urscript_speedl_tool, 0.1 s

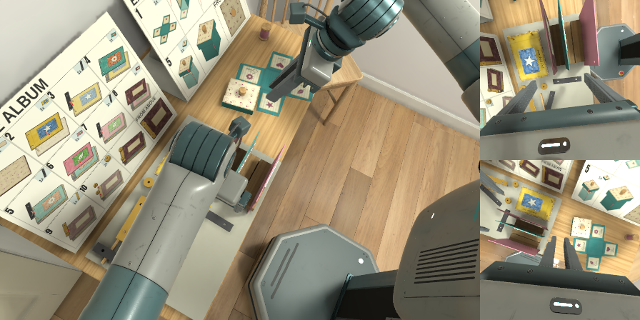R 147 525 418, -32 94 11, 25 -3 97, 20. L 18 610 211, 8 98 16, 88 1 -48, 123. Base. Camera 732, 12 90 42, 99 -13 0

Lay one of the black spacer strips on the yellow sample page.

speedl(in_tool([0.000, 0.000, 0.000, 0.00, 0.00, 0.00]), a=5) # right
rq_move(216) # right
speedl(in_tool([-0.059, 0.048, 0.131, -0.01, 0.04, 0.06]), a=5) # left
rq_move(9) # left
set_base([0.000, 0.000, 0.00])
